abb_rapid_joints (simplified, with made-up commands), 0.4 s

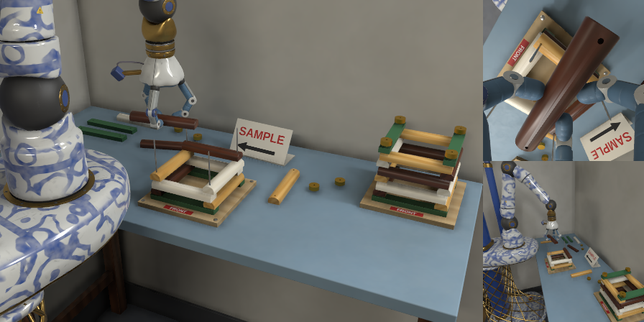R joints -36 5 -38 136 6 40 -29, 354 -3 981, 0 1 -100, 92 38 0, 33, tips 0 -28 133, 19 12 132, -20 12 132. Torso joints 563. Base. Camera -430 -826 1463, 70 55 -46, 61 -79 0
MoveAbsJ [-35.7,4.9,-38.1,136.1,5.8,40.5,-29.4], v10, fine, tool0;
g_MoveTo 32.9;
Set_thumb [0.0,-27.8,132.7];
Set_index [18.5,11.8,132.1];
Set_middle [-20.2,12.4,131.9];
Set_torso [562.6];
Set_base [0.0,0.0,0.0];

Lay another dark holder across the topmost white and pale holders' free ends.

MoveAbsJ [-31.6,5.4,-41.4,135.8,6.0,40.7,-26.9], v100, fine, tool0;
g_MoveTo 18.0;
Set_thumb [0.0,-22.4,130.4];
Set_index [17.6,7.0,130.3];
Set_middle [-20.3,8.5,131.2];
Set_base [0.0,0.2,0.0];
